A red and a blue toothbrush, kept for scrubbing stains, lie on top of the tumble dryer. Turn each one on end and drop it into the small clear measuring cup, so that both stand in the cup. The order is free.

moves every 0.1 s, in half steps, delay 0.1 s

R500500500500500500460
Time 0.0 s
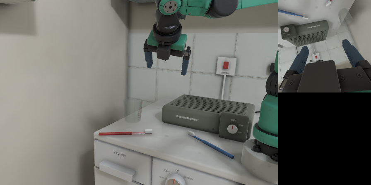C513 R518511382512571569406486531076

R503506502498506503460
R508516506495514506460
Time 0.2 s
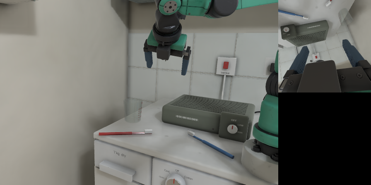C513 R518511382512572569406486531076

R513526512492524511500
R520536517488536516473
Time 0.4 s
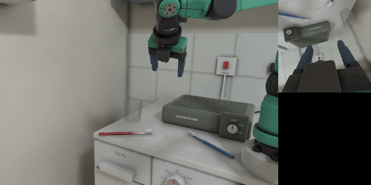C513 R519513383514573566409484537044

R523544519485544521500
R526548519485548521500
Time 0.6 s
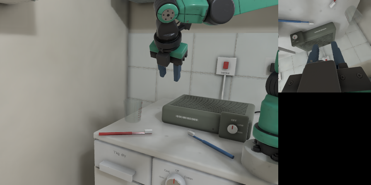C513 R521518385518578560417480551028

R526548519486550519500
R526548519489550519500
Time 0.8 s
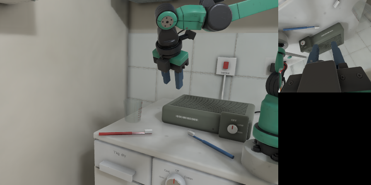C513 R524523387522582552429477566028

R526548519487550518500
R529546519488552516500
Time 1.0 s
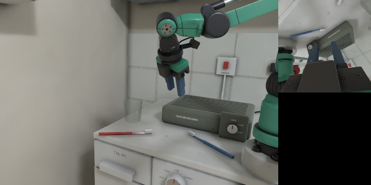C513 R526528389525586544444476579028

R527544517488554513500
R527544517488554513500
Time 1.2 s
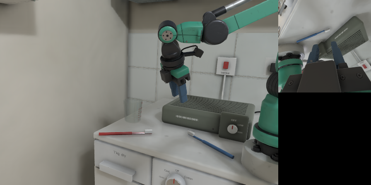C513 R530533391528589535462477590028

R525542516489552512500
R525540516490552510500
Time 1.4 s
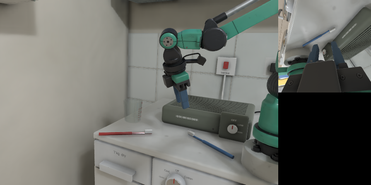C513 R532538393530592525482480596028

R525540516490552507500
R527540517490556507500
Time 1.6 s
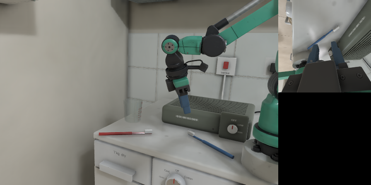C513 R535542395530594515502484599028

R526538515491554506500
R528540513489554504500
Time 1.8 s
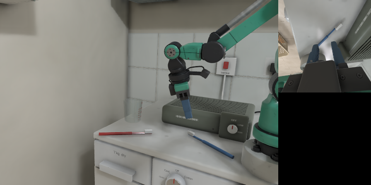C513 R538546396530595505522488597028

R528538513489554502500
R528536513490556500500
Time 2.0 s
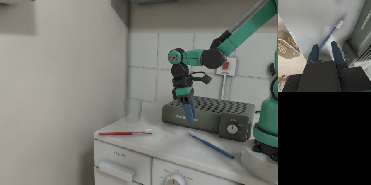C513 R541551398529596495541492591028

R526532512488554499500
R524528511488554499500
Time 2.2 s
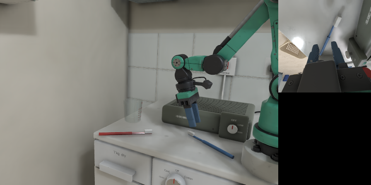C513 R544554399527595486559495581028

R523526509490550497500
R520524507490544497500
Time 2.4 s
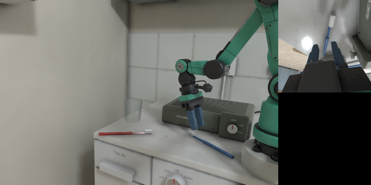C513 R546557400524594476574498567028

R514518505492534497500
R509514502495524496500
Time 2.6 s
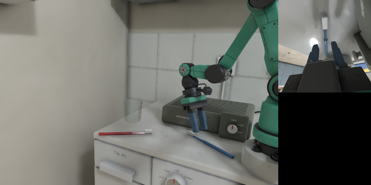C513 R548560401520593469583500556028

R506510499497514498500
hold
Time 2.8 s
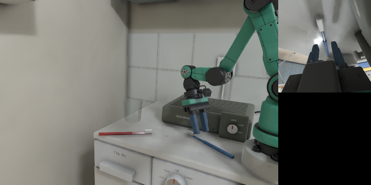C513 R549561401519592466587500549028

hold
R500502500
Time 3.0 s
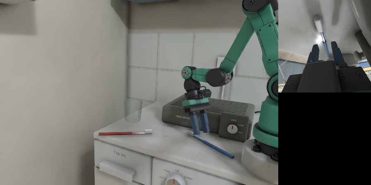C513 R549562401519592466588500548028

R501514498
R501526496
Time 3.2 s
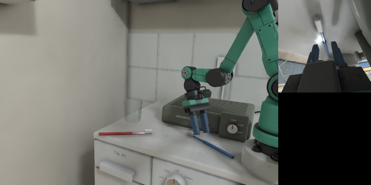C513 R549562401519592466588500548028

R501526496
R501520496
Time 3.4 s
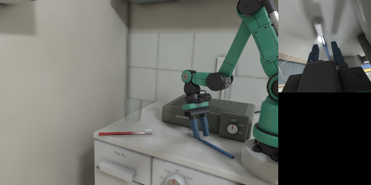C513 R550565400519592466588500548028

hold
hold
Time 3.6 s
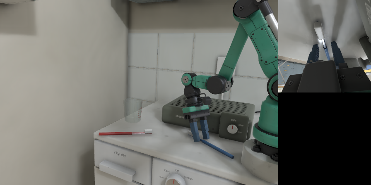C513 R550567400519592466588500548028

R500500500
R500500500500500500472
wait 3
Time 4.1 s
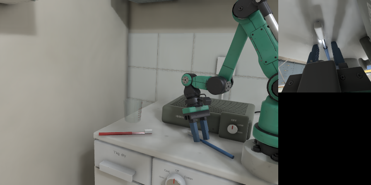C513 R550567400519592466588500548028

hold
hold
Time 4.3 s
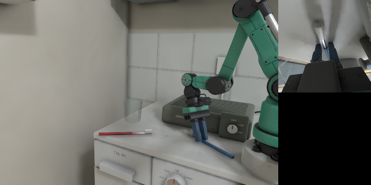C513 R550567400519592466588500548010

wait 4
R499484502499500502500
R494466505499498504500
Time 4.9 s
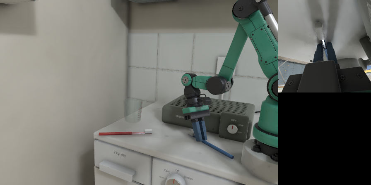C513 R550567400519592466588500548009

R474456518504492515500
R452456532510484527500
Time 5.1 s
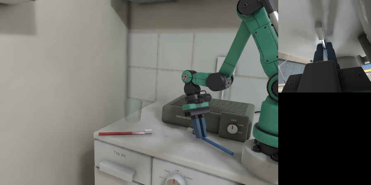C513 R549563400518592466587501549009

R439450542512480534500
R433446547514480535500
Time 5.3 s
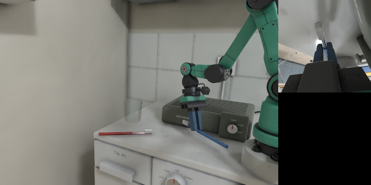C513 R544559404511595470584508554009

R430444550518480536500
R429446552519480534500
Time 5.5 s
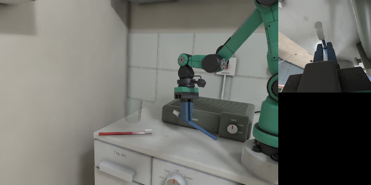C513 R537553409501597475578515560009

R428446554519480534500
R428446554521480533500
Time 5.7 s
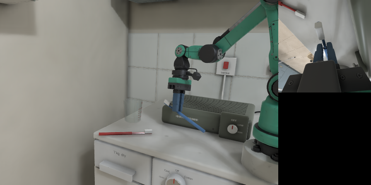C513 R530547414490598481572520567009

R430444555523482532500
R427442555525480533500
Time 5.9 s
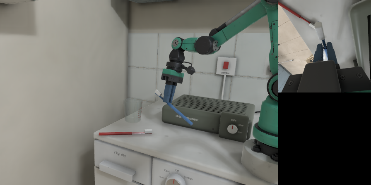C513 R522541420480597487564523573009

R429440552523480532500
R429438552525482531500
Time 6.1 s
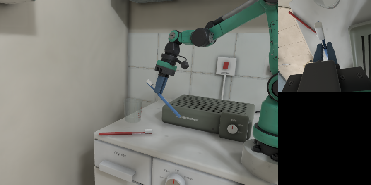C513 R515535425469595494556523580009

R432438552527484530500
R434444548527484530500
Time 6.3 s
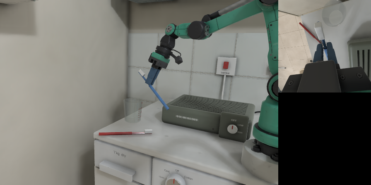C513 R507528431459591499547522585009

R433454547527484530500
R437464545529484529500
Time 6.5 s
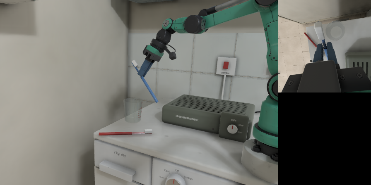C513 R500522436450586506540518590009

R445478541528486526500
R452490534528488523500
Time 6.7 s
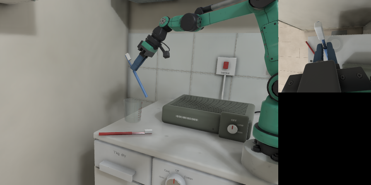C513 R494518441441580511533512594009

R466502522521492515500
R479506515514496511500
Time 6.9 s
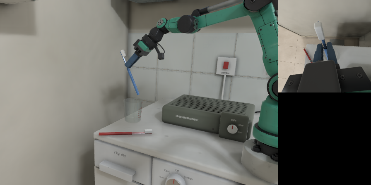C513 R489517445433573516528505596009

R490504507
hold
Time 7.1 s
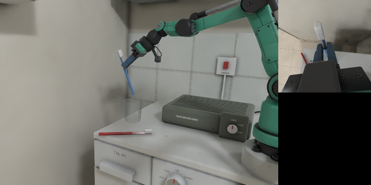C513 R486517446430569518526501596009

hold
hold
